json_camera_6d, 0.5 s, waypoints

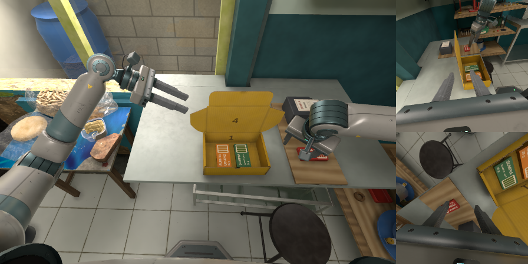R 359 59 664, 23 36 91, -74 -55 40, 79. L -47 -98 628, 85 31 43, 1 80 -60, 50. Base. Head 2 53. Camera 703, 0 -60 -80
{"right": {"position": [0.359, 0.059, 0.664], "rotation": [-0.638, 0.758, -0.138, -0.736, -0.547, 0.398], "gripper": 0.079}, "left": {"position": [-0.047, -0.098, 0.628], "rotation": [0.532, -0.512, -0.674, 0.010, 0.800, -0.600], "gripper": 0.050}, "base": [0.000, 0.000, 0.000], "head": [0.033, 0.927]}

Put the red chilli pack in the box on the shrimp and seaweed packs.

{"right": {"position": [0.454, 0.034, 0.688], "rotation": [-0.926, 0.325, 0.192, -0.156, -0.794, 0.588], "gripper": 0.079}, "left": {"position": [-0.048, -0.099, 0.628], "rotation": [0.533, -0.512, -0.674, 0.010, 0.800, -0.600], "gripper": 0.050}, "base": [0.000, 0.000, 0.000], "head": [0.035, 0.924]}
